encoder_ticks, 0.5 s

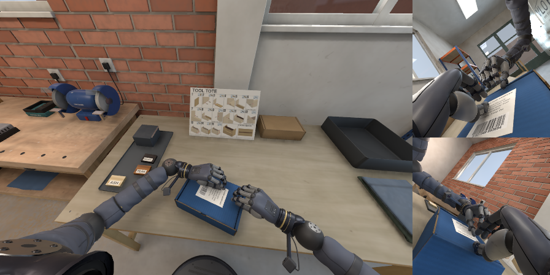R joints -1 53 -40 122 -31 19 66, 361 -52 96, 32 73 -61, 24 56 79, 12, tips 15 34 124, 21 60 125, 4 60 125, -13 60 121, -27 63 109. L joints 17 33 -35 98 -56 60 93, 405 15 93, -4 -79 -61, 4 61 -79, 7, tips 16 -38 123, 21 -60 126, 4 -61 126, -13 -60 122, -27 -63 109. Torso joints 719. Base. Head 11 43. Camera 130 17 616, 72 14 -68, 20 -98 0
2031,2650,1593,3432,1696,2264,2801,12,15,34,124,21,60,125,4,60,125,-13,60,121,-27,63,109,2238,2419,1648,3160,1405,2726,3110,7,16,-38,123,21,-60,126,4,-61,126,-13,-60,122,-27,-63,109,719,0,0,2048,2178,2538

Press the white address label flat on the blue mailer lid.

2030,2648,1589,3424,1694,2265,2800,36,15,9,126,21,60,125,4,61,125,-13,61,122,-27,63,109,2237,2455,1680,3129,1450,2779,3083,20,14,-25,126,21,-60,126,4,-61,126,-13,-60,122,-28,-63,109,718,0,0,2048,2178,2538
